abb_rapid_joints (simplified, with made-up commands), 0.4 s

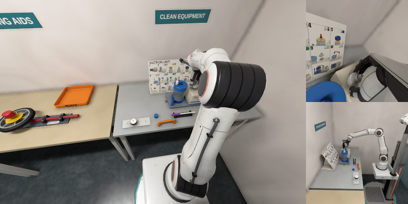R joints 20 14 98 -48 49 48, 636 -285 177, 2 -1 -100, 50 -86 2, 48, tips 22 31 176, 34 100 178, 8 101 177, -14 61 80, -31 60 72. Torso joints 465. Base. Camera 18 146 691, 67 -9 -74, -14 -99 0
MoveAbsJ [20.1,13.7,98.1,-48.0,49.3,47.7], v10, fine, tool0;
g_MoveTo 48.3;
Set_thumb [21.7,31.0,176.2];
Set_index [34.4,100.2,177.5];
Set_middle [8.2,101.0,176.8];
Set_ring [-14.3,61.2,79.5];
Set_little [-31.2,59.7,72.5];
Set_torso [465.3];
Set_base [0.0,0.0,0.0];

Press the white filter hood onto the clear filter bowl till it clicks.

MoveAbsJ [20.1,13.7,97.8,-47.7,50.1,46.7], v10, fine, tool0;
g_MoveTo 36.0;
Set_thumb [21.7,29.9,176.3];
Set_index [34.4,101.4,177.6];
Set_middle [7.3,101.1,176.9];
Set_ring [-14.8,60.9,79.5];
Set_little [-30.6,59.6,72.6];
Set_base [0.0,-0.1,0.0];
